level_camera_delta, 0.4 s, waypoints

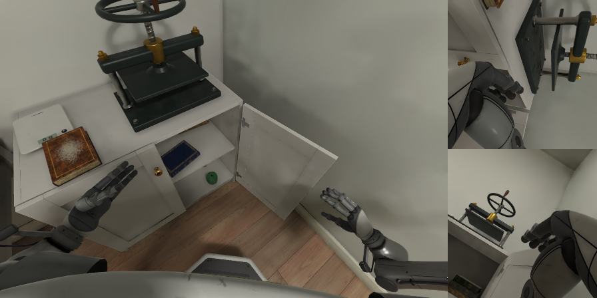R 364 657 241, -65 37 66, -26 -93 27, 104, tips 9 -10 133, 25 113 135, 7 113 135, -11 113 131. L -256 405 226, 75 -37 55, 27 -58 -77, 104, tips 9 10 133, 25 -112 135, 7 -113 135, -11 -113 131. Camera 867, 0 79 61, 100 0 0

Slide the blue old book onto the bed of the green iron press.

R379540536476470507499t500501500i500500500m500500500r500500500 L500500500
